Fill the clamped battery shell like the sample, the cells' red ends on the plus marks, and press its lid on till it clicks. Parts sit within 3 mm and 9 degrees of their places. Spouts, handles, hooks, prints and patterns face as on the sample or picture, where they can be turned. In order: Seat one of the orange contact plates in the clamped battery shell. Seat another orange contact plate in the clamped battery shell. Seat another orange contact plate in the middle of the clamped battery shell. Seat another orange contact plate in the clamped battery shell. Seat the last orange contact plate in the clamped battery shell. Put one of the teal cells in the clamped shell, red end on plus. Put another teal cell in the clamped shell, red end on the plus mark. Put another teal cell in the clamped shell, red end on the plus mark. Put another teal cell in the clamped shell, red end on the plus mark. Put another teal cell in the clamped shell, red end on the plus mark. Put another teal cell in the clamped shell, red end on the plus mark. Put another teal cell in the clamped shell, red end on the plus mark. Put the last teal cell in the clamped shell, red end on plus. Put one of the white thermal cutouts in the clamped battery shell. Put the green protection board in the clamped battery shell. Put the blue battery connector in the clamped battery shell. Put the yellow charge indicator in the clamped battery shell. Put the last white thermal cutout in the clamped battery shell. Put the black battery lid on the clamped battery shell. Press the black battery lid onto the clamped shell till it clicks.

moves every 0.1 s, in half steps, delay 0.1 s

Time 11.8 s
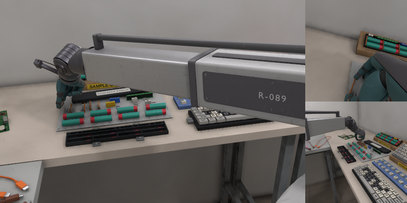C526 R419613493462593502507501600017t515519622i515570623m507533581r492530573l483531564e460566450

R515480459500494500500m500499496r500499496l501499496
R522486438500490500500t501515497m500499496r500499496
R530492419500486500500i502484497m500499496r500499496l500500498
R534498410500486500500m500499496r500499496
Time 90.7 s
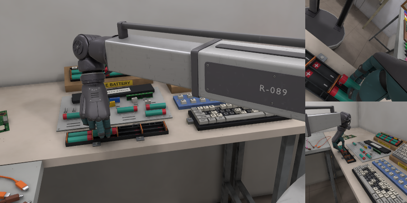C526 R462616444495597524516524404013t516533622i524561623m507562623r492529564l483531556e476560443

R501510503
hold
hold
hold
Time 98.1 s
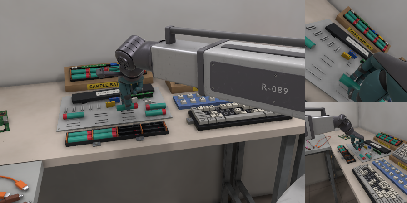C526 R477612468500600500481500598013t515534622i524561623m506562623r492529568l483530559e505560428

R509510417
R509512432r500500496l500501499
R505510456
R503508478
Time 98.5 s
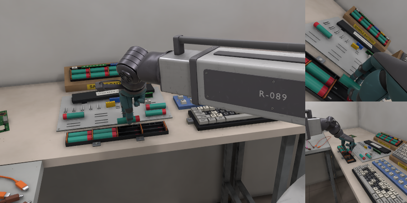C526 R478614455500600500481499598013t515534622i524561623m506562623r492528565l483531557e507562414

R502504494498502499500
hold
hold
R501502503
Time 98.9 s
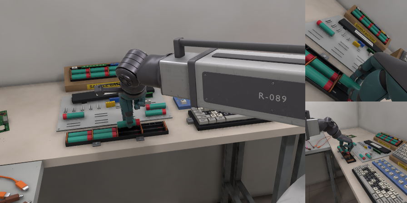C526 R478614454500600500482500598013t515534622i524561623m506562623r492528565l483531557e507562413

R502506504500502500500
R502510504
R502514501
R502512501
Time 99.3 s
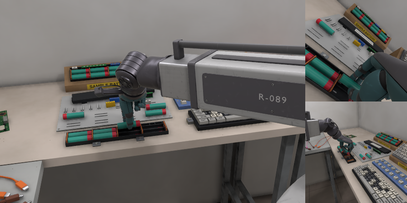C526 R478617454500600500483500599013t515534622i524561623m506562623r492528565l483531557e507564413

R502510501
hold
hold
hold
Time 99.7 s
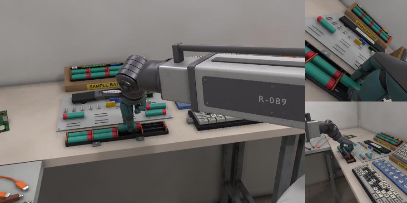C526 R478618454500600500483500599013t515534622i524561623m506562623r492528565l483531557e507565413

R501500503t501509497i499496499m500496498
Rt499500500i499500500m500499500r500500501
Rt500499500i500501500m500501500r500500501
Rm500501500r500500499
Rt500500499i501501500r500500499
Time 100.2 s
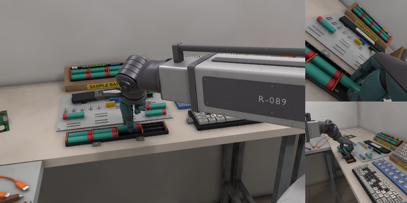C526 R478618454500600500483500599016t515532622i524562623m506563623r492528565l483531557e507565413

Rt500499500i500503500m500502500r500500501l500500501
Rt500495500i500506500m500506500r499501505l500499504
Rt500494500i500506500r499501506l500500504
Rr500500506l500501509
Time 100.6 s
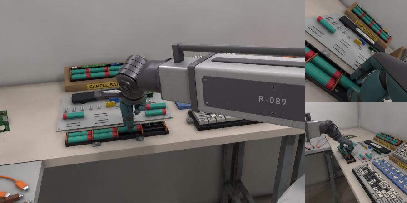C526 R478618454500600500483500599026t514527622i524568623m506568623r492529570l483531561e507565413

Rr500500505l500501505
Rr500501503l500500506
Rr500501503l500500504
R501492503l500500504
R501480503r500501502
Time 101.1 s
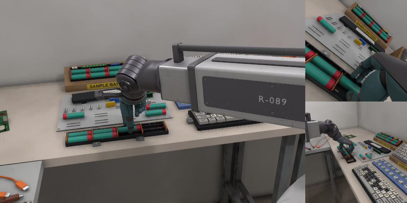C526 R478617454500600500483500599028t514526621i524569623m506569623r492530576l482531567e507565413

R497474505l500501502
R487474508r499501501
R466480518
R437488533l500501501
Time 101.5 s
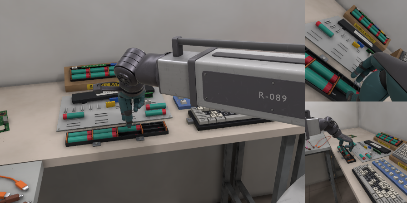C526 R476612455500600500483500599028t514526621i524569623m506569623r491531578l482532570e503561415

R414494543l500501501
R399498551
R394502555
R393504556
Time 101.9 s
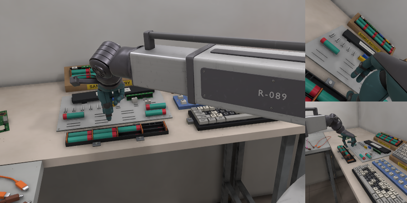C526 R457611464501600500483500599028t514526621i524569623m506569623r491531578l482532570e483560426

R401504552
R412506545
R435506533
R462506521
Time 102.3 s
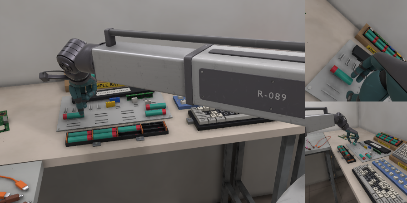C526 R435612475501600500483500599028t514526621i524569623m506569623r491531578l482532570e464561435

R484502509
hold
R502500501
hold
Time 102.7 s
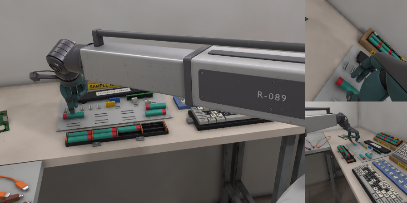C526 R433613476500600500483500599028t514526621i524569623m506569623r491531578l482532570e462562436

hold
R501506503
R501514503
R502520501
R502522501
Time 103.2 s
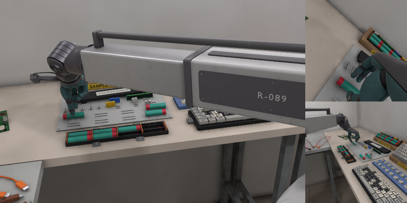C526 R433615476500600500483500599028t514526621i524569623m506569623r491531578l482532570e462564436

R502518501
R501512503t501501501i500498500m500499500
Rt501504500i500495500m500495500
Rt500508500m500492500
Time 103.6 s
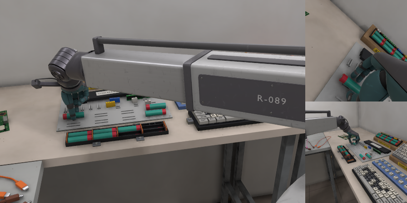C526 R433618476500600500483500599027t515526622i524568623m506568623r491531578l482532570e462567436

Rt500505500i500495500m500496500
Rt500504500i500495499m500495500
Rt500499500i500495499m501500500
Rt501505498i499498500m500497499r500500498l501500500
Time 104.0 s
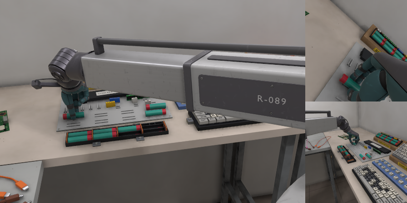C526 R433618476500600500483500599016t515531622i524562623m506563623r491531578l482532570e462567436

Rt501513495i499496499m500494497r501499496l501499497
R502498501t502518493i498493498m499491496l502499496
R502484501t502516494r500499496
R502468501i499492498r500499496l502500496
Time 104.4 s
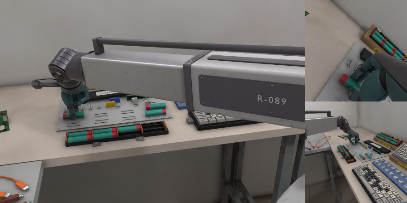C526 R433618476500600500483500599013t515533621i524562623m506562622r492530575l483531567e462566436

R503464499500496500500r500499496l501499496
R506470499500492500500r500499496l501499496
R512480496497480501500r500499496l501499496
R517488492497468501500r500499496
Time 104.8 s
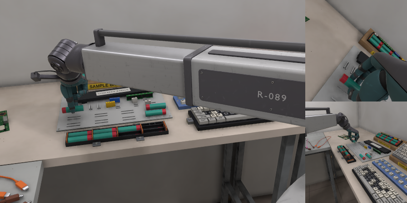C526 R433611476500600500478500598013t515533621i524562623m506562622r492529571l484530562e465560436

R526494486496452499500r500499496l500500497
R532498481495436497500r500499496
R539498478495424497500
R544498474493414496500t501515495r500500496l500501499
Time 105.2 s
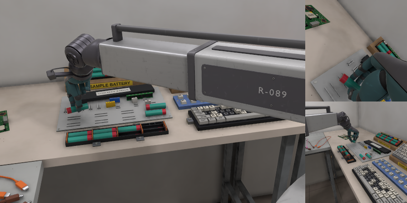C526 R439611472503600498442504582013t515533621i524562623m506562622r492528567l483530558e479559439

R547498473494410494500
R547498473497408493500
R545498472500408493500
R546500471503408492500
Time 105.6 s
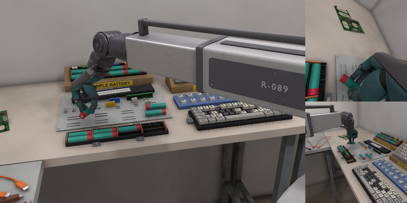C526 R449610466509600500405509529013t515533621i524562623m506562622r492528565l483531557e492557446

R547500469509406494500
R550500468513406494500
R551500467518406498500
R553500468518404502500
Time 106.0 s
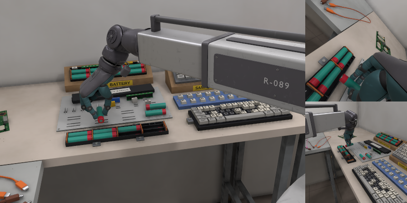C526 R459610460508598516408514463013t515533621i524562623m506562622r492528565l483531557e498557448

R552500469515404503500
R552500472511406502500
R551502474507408497500
R548502474504412491500
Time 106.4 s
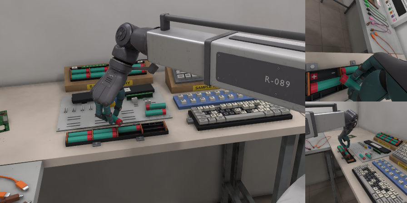C526 R470610453487595527459520411013t515533621i524562623m506562622r492528565l483531557e502556448

R542504477502424479500
R533508479500438471500
R524512485500454471500
R518514491503468478500
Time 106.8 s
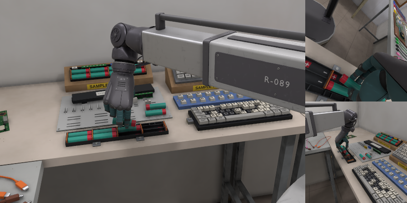C526 R477612449489597523504524403013t515533621i524562623m506562622r492528565l483531557e495556446

R512514496502482487500
R507512497500492493500
hold
hold
